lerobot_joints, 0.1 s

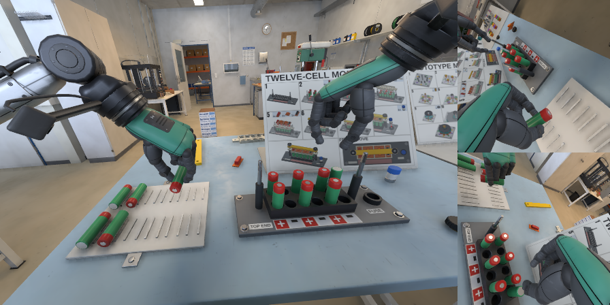R joints 132 50 -77 96 105 -80 -3, 573 -131 150, 5 -5 -100, 60 80 -1, 13, tips 15 27 124, 15 67 126, 7 43 74, -10 41 66, -21 39 60. L joints 122 61 -71 110 111 -81 -37, 522 160 91, 25 13 -96, -8 99 11, 6, tips 15 -32 124, 15 -62 125, 7 -45 63, -10 -42 56, -22 -41 51. Torso joints 76. Base. Head 9 4. Camera 267 14 271, 89 15 -43, 14 -99 -6
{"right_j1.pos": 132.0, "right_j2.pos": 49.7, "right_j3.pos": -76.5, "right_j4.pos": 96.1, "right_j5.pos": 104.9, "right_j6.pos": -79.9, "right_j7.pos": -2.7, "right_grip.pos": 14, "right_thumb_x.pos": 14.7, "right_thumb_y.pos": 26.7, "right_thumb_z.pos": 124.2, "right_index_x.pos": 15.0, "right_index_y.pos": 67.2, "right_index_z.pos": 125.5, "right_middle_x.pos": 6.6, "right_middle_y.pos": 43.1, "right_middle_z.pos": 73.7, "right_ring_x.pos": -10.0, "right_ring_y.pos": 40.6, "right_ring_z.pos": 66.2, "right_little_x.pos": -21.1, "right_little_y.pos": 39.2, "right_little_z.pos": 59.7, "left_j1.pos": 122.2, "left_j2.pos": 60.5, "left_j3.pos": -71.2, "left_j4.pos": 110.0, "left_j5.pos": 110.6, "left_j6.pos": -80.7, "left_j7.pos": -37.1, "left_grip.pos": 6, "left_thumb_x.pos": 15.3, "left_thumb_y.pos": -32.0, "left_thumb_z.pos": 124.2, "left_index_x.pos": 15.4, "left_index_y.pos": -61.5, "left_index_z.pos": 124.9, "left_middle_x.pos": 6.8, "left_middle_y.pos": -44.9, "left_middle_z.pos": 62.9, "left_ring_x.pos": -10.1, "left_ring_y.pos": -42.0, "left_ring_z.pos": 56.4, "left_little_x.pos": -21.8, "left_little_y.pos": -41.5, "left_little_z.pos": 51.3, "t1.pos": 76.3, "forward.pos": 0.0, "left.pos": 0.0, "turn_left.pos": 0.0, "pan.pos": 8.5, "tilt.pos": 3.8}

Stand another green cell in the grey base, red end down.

{"right_j1.pos": 130.2, "right_j2.pos": 46.6, "right_j3.pos": -73.9, "right_j4.pos": 90.2, "right_j5.pos": 112.5, "right_j6.pos": -82.3, "right_j7.pos": -7.5, "right_grip.pos": 14, "right_thumb_x.pos": 14.5, "right_thumb_y.pos": 26.5, "right_thumb_z.pos": 124.2, "right_index_x.pos": 14.8, "right_index_y.pos": 67.0, "right_index_z.pos": 125.5, "right_middle_x.pos": 5.7, "right_middle_y.pos": 43.5, "right_middle_z.pos": 73.7, "right_ring_x.pos": -10.1, "right_ring_y.pos": 40.7, "right_ring_z.pos": 65.9, "right_little_x.pos": -20.8, "right_little_y.pos": 39.2, "right_little_z.pos": 59.5, "left_j1.pos": 124.0, "left_j2.pos": 56.5, "left_j3.pos": -69.5, "left_j4.pos": 114.9, "left_j5.pos": 106.5, "left_j6.pos": -78.2, "left_j7.pos": -33.3, "left_grip.pos": 0, "left_thumb_x.pos": 18.2, "left_thumb_y.pos": -59.6, "left_thumb_z.pos": 113.2, "left_index_x.pos": 20.4, "left_index_y.pos": -36.5, "left_index_z.pos": 114.3, "left_middle_x.pos": 6.8, "left_middle_y.pos": -44.4, "left_middle_z.pos": 63.5, "left_ring_x.pos": -10.4, "left_ring_y.pos": -41.8, "left_ring_z.pos": 56.6, "left_little_x.pos": -21.3, "left_little_y.pos": -41.1, "left_little_z.pos": 51.6, "t1.pos": 76.1, "forward.pos": -0.1, "left.pos": 0.0, "turn_left.pos": 0.0, "pan.pos": 8.5, "tilt.pos": 3.9}
